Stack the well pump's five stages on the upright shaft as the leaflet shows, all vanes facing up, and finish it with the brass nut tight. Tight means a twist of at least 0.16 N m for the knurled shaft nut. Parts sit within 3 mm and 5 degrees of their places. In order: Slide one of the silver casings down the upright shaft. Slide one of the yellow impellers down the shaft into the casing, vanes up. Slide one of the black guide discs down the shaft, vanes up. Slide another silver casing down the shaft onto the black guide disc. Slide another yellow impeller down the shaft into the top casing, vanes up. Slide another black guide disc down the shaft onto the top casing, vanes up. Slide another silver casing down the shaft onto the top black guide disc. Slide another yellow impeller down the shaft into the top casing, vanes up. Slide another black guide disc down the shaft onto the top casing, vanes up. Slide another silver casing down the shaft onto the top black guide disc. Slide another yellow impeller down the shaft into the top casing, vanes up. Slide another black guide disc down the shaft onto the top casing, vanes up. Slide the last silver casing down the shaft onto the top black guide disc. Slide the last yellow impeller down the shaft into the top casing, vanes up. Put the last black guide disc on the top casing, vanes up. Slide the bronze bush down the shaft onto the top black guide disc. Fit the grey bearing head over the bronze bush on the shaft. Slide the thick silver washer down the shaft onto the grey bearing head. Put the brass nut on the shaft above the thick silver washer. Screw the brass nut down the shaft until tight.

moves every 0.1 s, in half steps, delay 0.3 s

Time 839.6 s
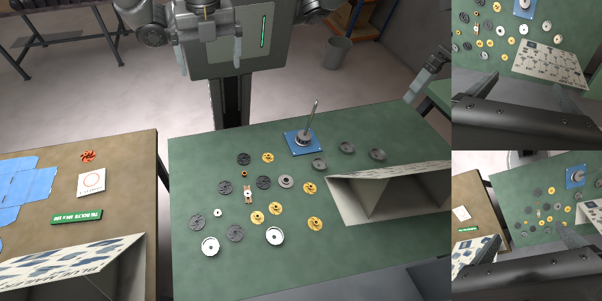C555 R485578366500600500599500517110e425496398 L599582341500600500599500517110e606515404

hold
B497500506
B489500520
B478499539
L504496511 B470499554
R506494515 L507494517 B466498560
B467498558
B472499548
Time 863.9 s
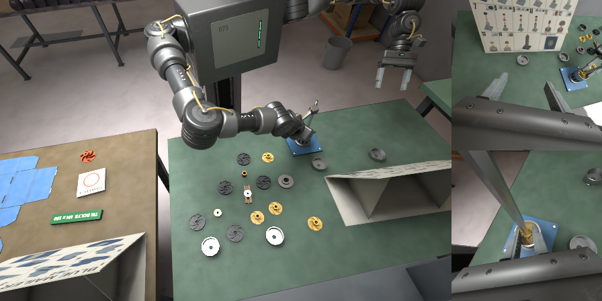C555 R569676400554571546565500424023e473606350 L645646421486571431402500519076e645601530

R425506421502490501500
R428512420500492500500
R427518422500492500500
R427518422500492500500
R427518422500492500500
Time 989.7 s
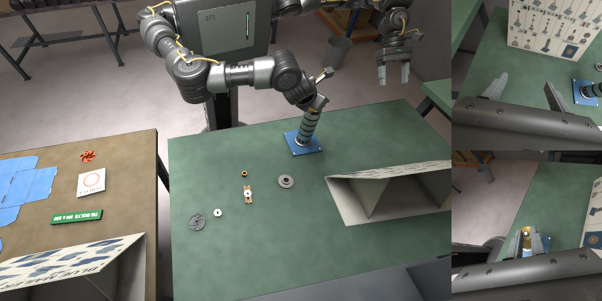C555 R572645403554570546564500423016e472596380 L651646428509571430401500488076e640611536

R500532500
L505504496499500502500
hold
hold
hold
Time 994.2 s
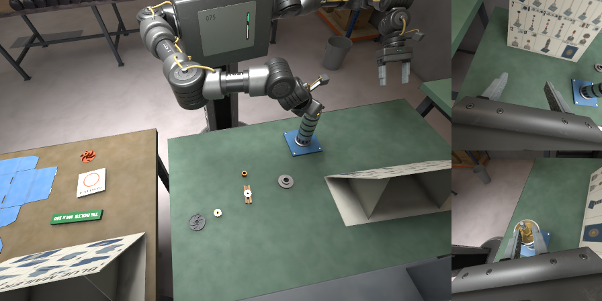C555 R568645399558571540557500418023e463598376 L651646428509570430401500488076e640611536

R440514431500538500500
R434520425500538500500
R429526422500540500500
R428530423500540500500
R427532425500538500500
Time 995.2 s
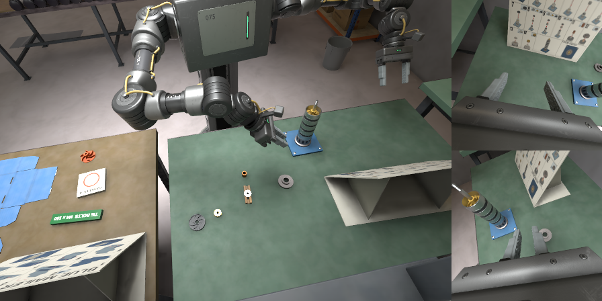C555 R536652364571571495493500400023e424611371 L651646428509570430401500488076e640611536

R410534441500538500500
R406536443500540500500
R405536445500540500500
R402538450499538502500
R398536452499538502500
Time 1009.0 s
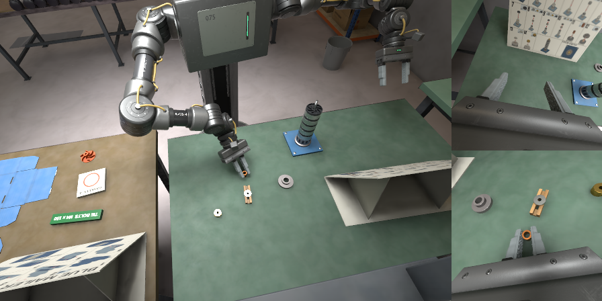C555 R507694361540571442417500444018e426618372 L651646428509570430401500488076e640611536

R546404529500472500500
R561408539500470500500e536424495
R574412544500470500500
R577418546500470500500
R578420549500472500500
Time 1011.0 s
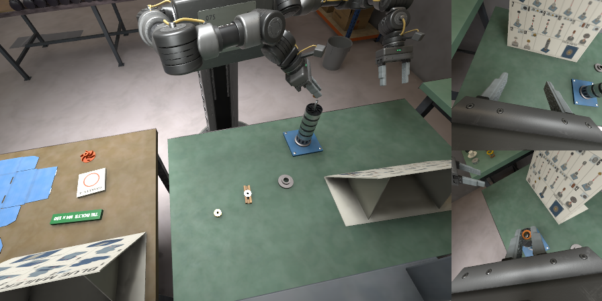C555 R571630401570571490485500401018e467576381 L651646428509570430401500488076e640611536

hold
hold
hold
R504506500500498500500
R508514503
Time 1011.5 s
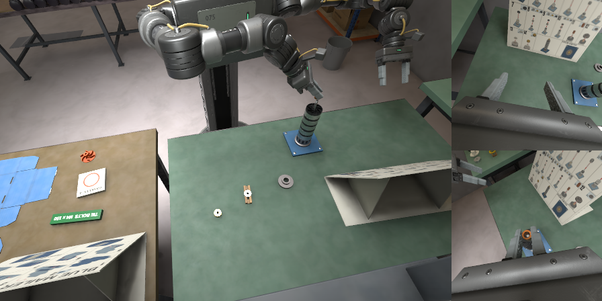C555 R571632402570571490485500401018e468576381 L651646428509570430401500488076e640611536

R508524503
R503526502
R500524500
R498520499
R498516499
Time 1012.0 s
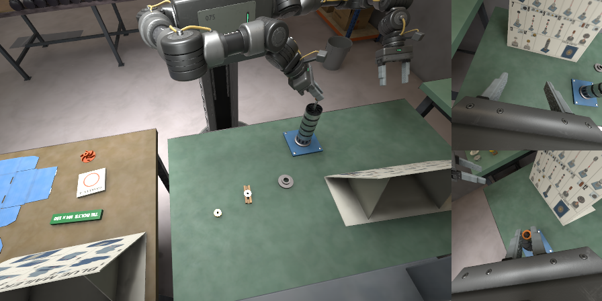C555 R573635402570571490486500401018e469579381 L651646428509570430401500488076e640611536

R498512499
R500510500
R500508500
hold
hold
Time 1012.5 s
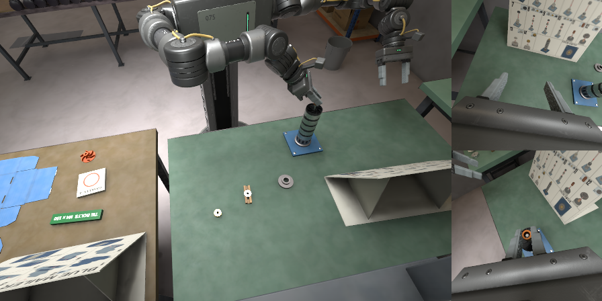C555 R573639402570571490486500401018e469582380 L651646428509570430401500488076e640611536

hold
R497510501
R497520501
R500522500
R500516500
R500508500
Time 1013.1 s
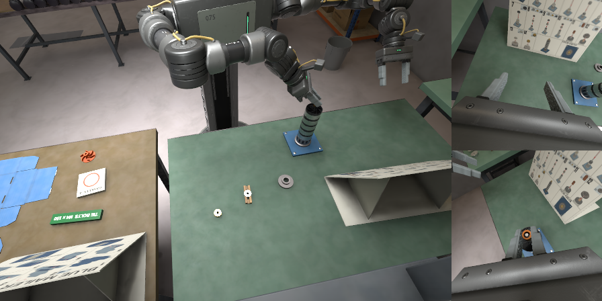C555 R573641402570571490486500401018e469584380 L651646428509570430401500488076e640611536

hold
hold
R500500500500500500518
hold
hold
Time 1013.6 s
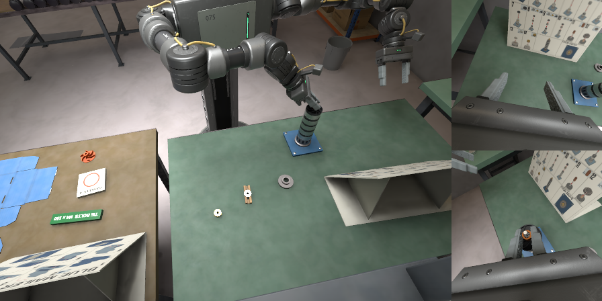C555 R573644402570571490486500401018e470586380 L651646428509570430401500488076e640611536

hold
R496496500
R483478501500504500500
R465462499500510500500
R448462488500520500500
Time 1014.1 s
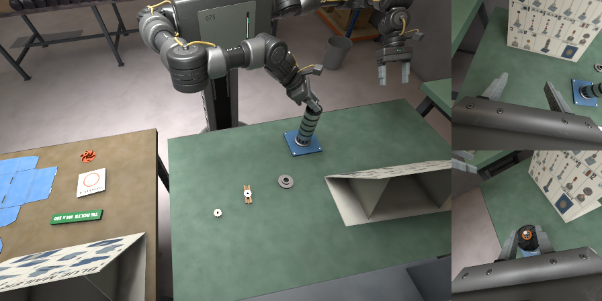C555 R573644402570571490486500401036e470586380 L651646428509570430401500488076e640611536

R439482473500530500500
R440516453500538500500
R450552437500540500500
R455574429499540502500e494532491
R455582424499538502500e492542490
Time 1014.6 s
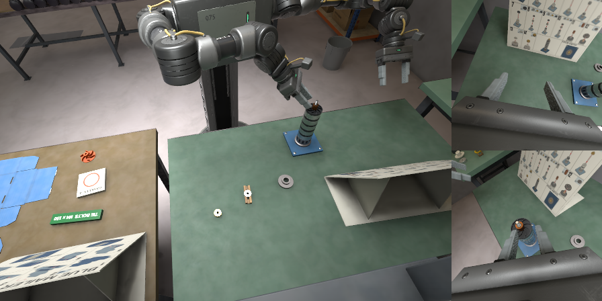C555 R561639397567570477467500406036e464579378 L651646428509570429401500488076e640611536

R454584426500538500500e492546490
R454584426500538500500
R456582427500536500500
R457584426499534502500
R461586430500534500500
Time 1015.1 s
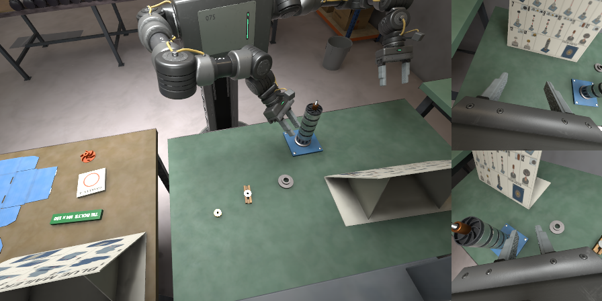C555 R550659379556571457438501421036e462590376 L651646428509570429401500488076e640610536

R469584437500532500500
R479572454500526500500
R493554470497516501500
R500530488497508501500
R502510497
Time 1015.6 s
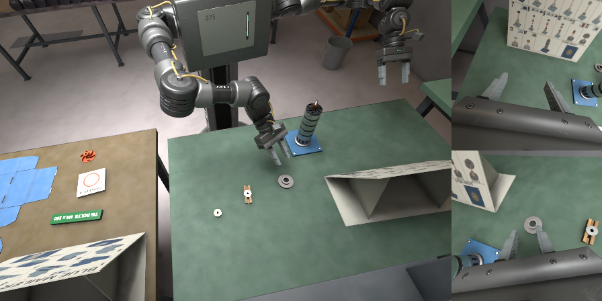C555 R541680362542571443419500441036e460605375 L651646428509570430401500488076e640610536

R500500500
hold
hold
R505510492501500498514
R511520486
R513526480
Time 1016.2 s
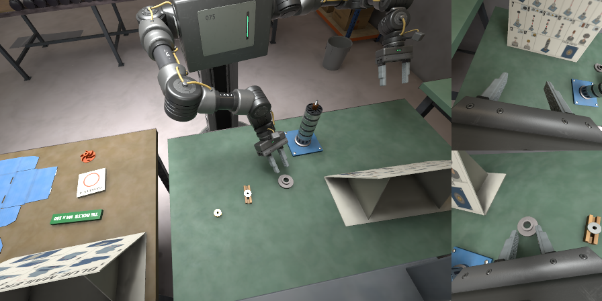C555 R541684361539570441417500444036e462608376 L651646428509570430401500488076e640610536

R512524481
R511520483500500500500
R509516486
R507514488
R506512490
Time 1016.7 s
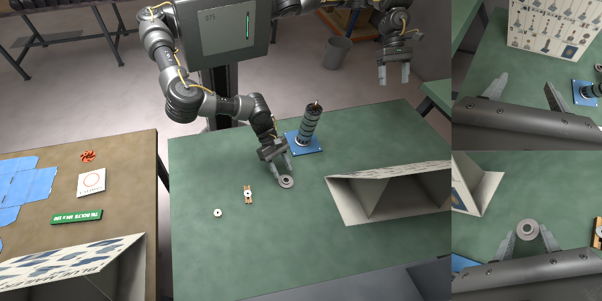C555 R544689357539571441417500444050e462611377 L651646428509570430401500488076e640610536

R507514488
R507514488
R505510492
hold
hold
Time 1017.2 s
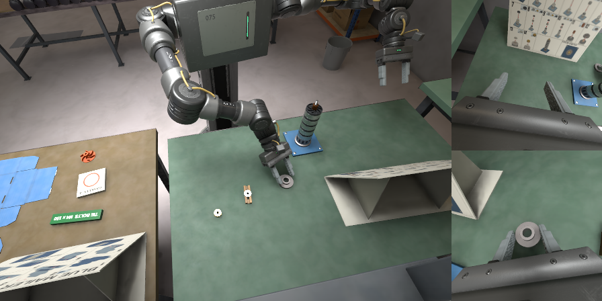C555 R546692354539571441417500444050e464613378 L651646428509570430401500488076e640610536

hold
R498500499500500500460
R501500498500500500460
R500500500500500500460
R500500500500500500463
hold
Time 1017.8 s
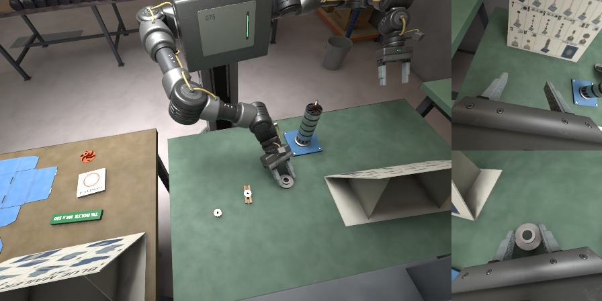C555 R546693353539571441417500444037e464613378 L651646428509570430401500488076e640610536

hold
R499486502500498500500
R501460503500494500500
R506430509500486500500e489444488
R510410521500478500500
R520400536500470500500
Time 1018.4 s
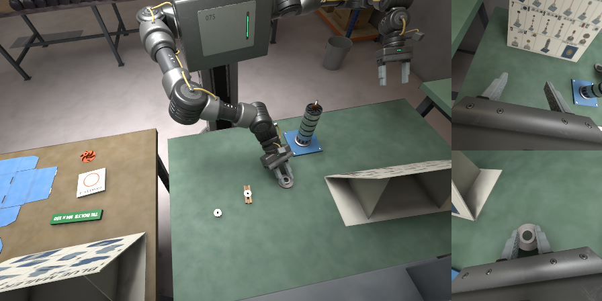C555 R546692353540571442417500444031e463611377 L651646428509570430401500488076e640610536

R526400549500468500500
R532404558500466500500
R535406565500466500500
R535408567500466500500
R535408567500466500500e504432509
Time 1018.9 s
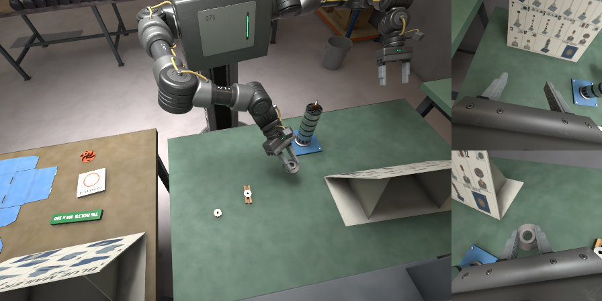C555 R551669361552570451432500427031e459594375 L651646428509570430401500488076e640611536

R534410566500466500500
R534410566500468500500
R535410567500468500500
R537412568502470501500
R538422574500470500500
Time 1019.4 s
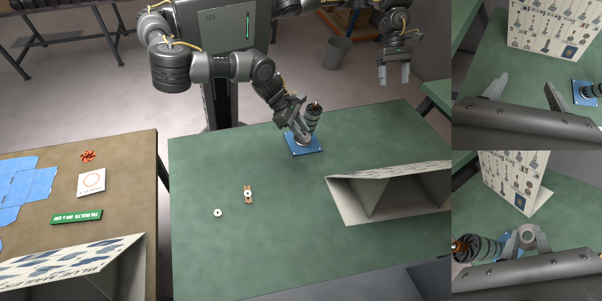C555 R559646377563571468455500411031e460578377 L651646428509570430401500488076e640610536

R542444583500470500500
R539476577501474498500
R528508553501482498500
R513524527
R505518510500496500500
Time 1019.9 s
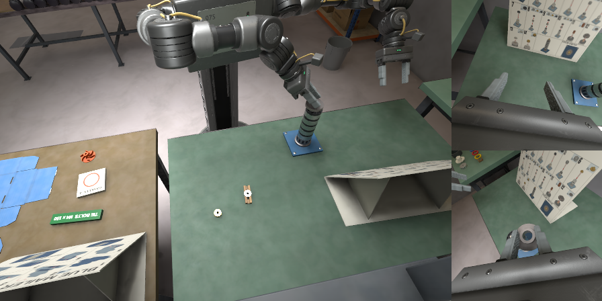C555 R569628396569571485480499402031e466569382 L651646428509570430401500488076e640610536

hold
hold
hold
R500502500
R504508500
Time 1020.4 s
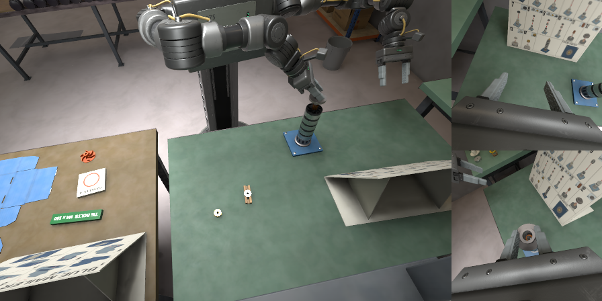C555 R572632402570571490486500401031e468571382 L651646428509570430401500488076e640610536

R504516500
R502522501
R500522500
R498522499
R498518499
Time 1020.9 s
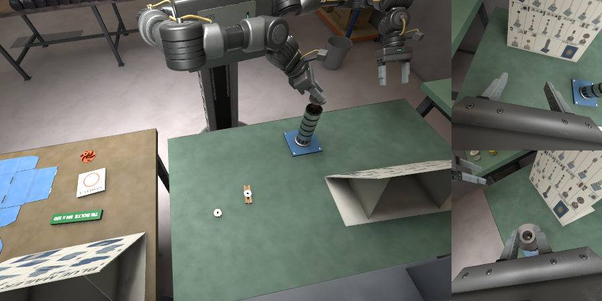C555 R573634402570571490486500401031e469573382 L651646428509570430401500488076e640610536

R499514502e500502500
R499510502
R500506500
R500504500
hold
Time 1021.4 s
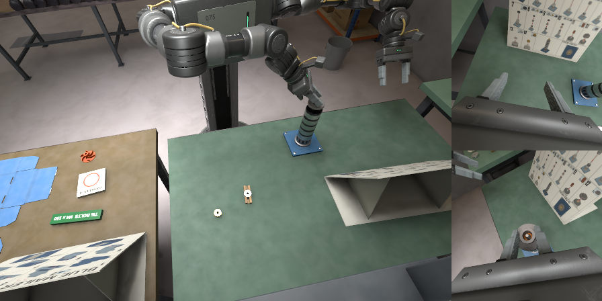C555 R573639402570571490486500401031e470576382 L651646428509570430401500488076e640611536

hold
hold
R499508502
R500516500
R500520500
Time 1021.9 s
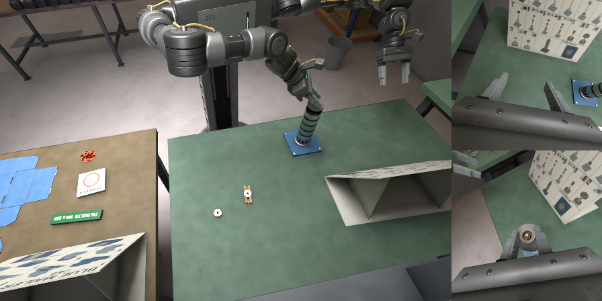C555 R573640402570571490486500401031e470576382 L651646428509570430401500488076e640611536

R498516499
hold
hold
hold
hold
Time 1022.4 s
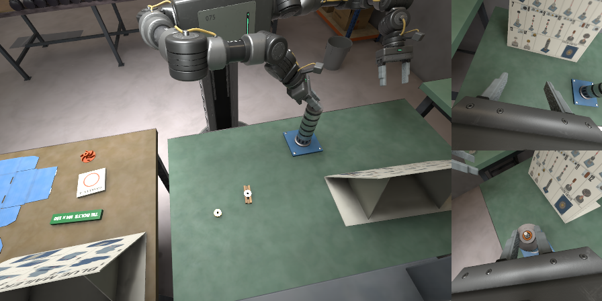C555 R573643402570571490486500401031e470579381 L651646428509570430401500488076e640611536

R500500500500500500515
hold
hold
hold
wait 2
R490488501500504500500
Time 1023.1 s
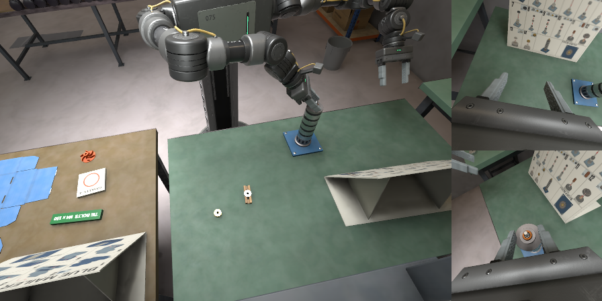C555 R573643402570571490486500401046e470579381 L651646428509570430401500488076e640611536

R473468502500508500500
R453456496500518500500
R437464484500530500500
R429486469500538500500
R427514454500540500500
R426538441500542500500
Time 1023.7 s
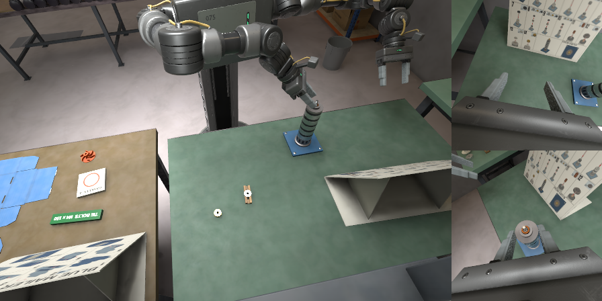C555 R565637401568571482475500403046e466572381 L651646428509570430401500488076e640611536

R425552436500542500500e486508491
R422558432500542500500e491514492
R422560432499542502500e490520489
R422564432501542503500e490524489
R422564432501540503500e492528490
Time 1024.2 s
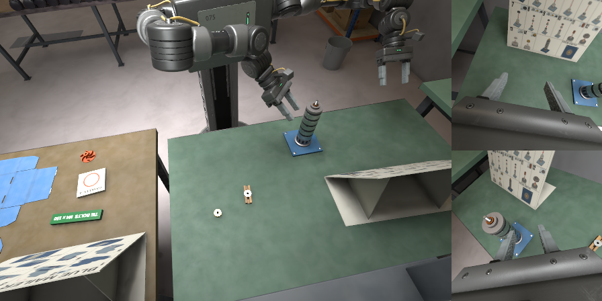C555 R546645387558570459443500418046e461571379 L651646428509570430401500488076e640610536

R422564429500540500500e490532489
R420564428500540500500
R419566430500540500500
R421566431499540502500
R425568431499538502500
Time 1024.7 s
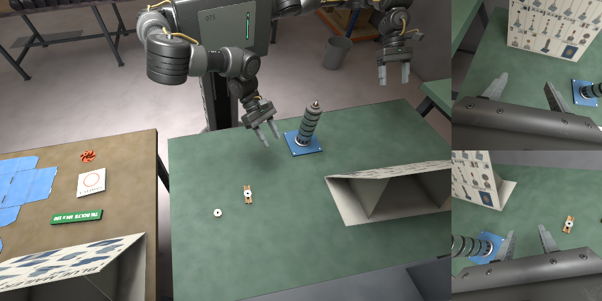C555 R527661369541571442418501443046e458579376 L651646428509570430401500488076e640611536

R430570432499538502500
R442568442500534500500
R465560459500528500500
R484540476500518500500
R496518491
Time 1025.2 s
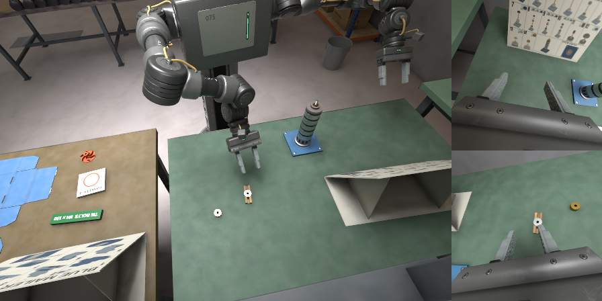C555 R509678352520571432404500472046e453592373 L651646428509570430401500488076e640611536

R498504499
R499500502
hold
R499502497
R504514486
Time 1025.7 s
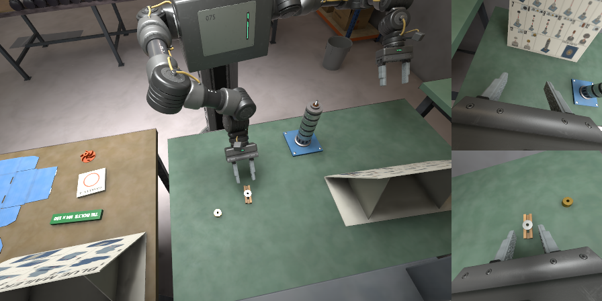C555 R507684349514571431402500480046e454597373 L651646428509570430401500488076e640611536

R504528474e495514497
R505536465
R506536464498498499500
R508530469
R505524477
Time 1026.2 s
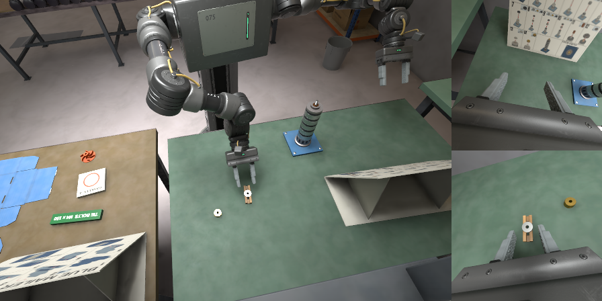C555 R508688345514571431402500480046e454600373 L651646428509570430401500488076e640610536

hold
R500504496
hold
hold
hold
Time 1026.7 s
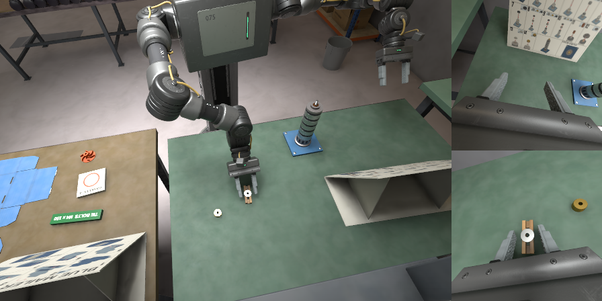C555 R509693340515570431402500479046e453603373 L651646428509570430401500488076e640611536

R500500500500500500460
R500500500500500500460
R500500500500500500460
R499500502500500500467
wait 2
R500486500500496500500
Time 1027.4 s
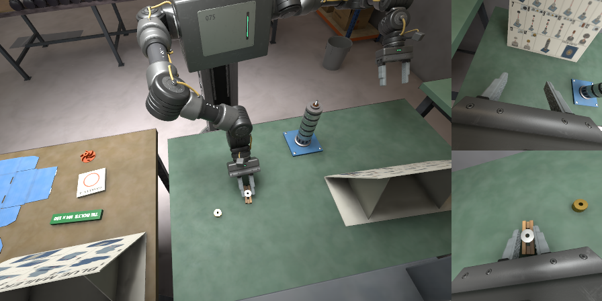C555 R509693340515570431402500479027e453603373 L651646428509570430401500488076e640611536

R503462502500492500500
R511436509500482500500
R522422521502472501500
R537418535502464501500
R550420548501462498500e485432502
